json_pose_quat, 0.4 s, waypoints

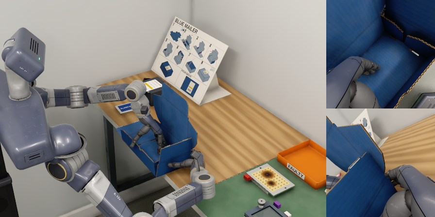R 545 -136 55, -27 91 -30, 96 28 0, 96, tips 14 -9 123, 20 103 125, 4 102 125, -12 102 121, -28 101 104. L 476 -1 43, -44 -8 -89, -84 37 39, 96, tips 15 10 123, 21 -106 124, 4 -106 125, -12 -109 121, -28 -104 102. Base. Camera -308 -1372 1221, 45 72 -53, 85 -53 0
{"right": {"position": [0.545, -0.136, 0.055], "rotation": [0.472, -0.483, -0.647, -0.355], "gripper": 0.096, "thumb": [0.014, -0.009, 0.123], "index": [0.020, 0.103, 0.125], "middle": [0.004, 0.102, 0.125], "ring": [-0.012, 0.102, 0.121], "little": [-0.028, 0.101, 0.104]}, "left": {"position": [0.476, -0.001, 0.043], "rotation": [0.211, 0.553, -0.801, -0.097], "gripper": 0.096, "thumb": [0.015, 0.010, 0.123], "index": [0.021, -0.106, 0.124], "middle": [0.004, -0.106, 0.125], "ring": [-0.012, -0.109, 0.121], "little": [-0.028, -0.104, 0.102]}, "base": [0.000, 0.000, 0.000]}

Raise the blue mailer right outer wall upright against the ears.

{"right": {"position": [0.560, -0.132, 0.101], "rotation": [0.504, -0.467, -0.623, -0.375], "gripper": 0.075, "thumb": [0.015, 0.012, 0.125], "index": [0.021, 0.104, 0.125], "middle": [0.004, 0.098, 0.125], "ring": [-0.012, 0.079, 0.121], "little": [-0.028, 0.085, 0.109]}, "left": {"position": [0.474, 0.000, 0.033], "rotation": [0.228, 0.547, -0.798, -0.110], "thumb": [0.013, 0.007, 0.123], "middle": [0.003, -0.106, 0.126], "ring": [-0.015, -0.113, 0.120]}}
